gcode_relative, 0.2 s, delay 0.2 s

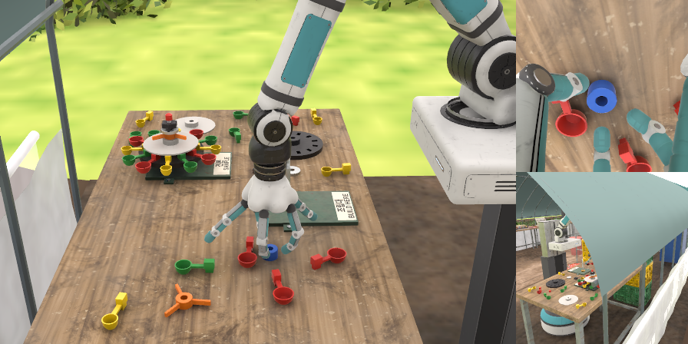R 466 91 37, 0 0 -100, -36 93 0, 52, tips 0 -34 147, 111 -36 131, 20 28 146, -20 28 146, -113 -37 129. Base. Camera 491 1125 722, 0 -89 -46, -100 1 -1

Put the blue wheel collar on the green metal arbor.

G91 G1 X-0.3 Y-0.8 Z-10.0 A0.0 B0.0 C0.0 S41.5
M100 (thumb) 0.0 5.7 0.0
M100 (middle) -4.2 -5.8 -0.1
M100 (ring) 4.2 -5.6 0.0
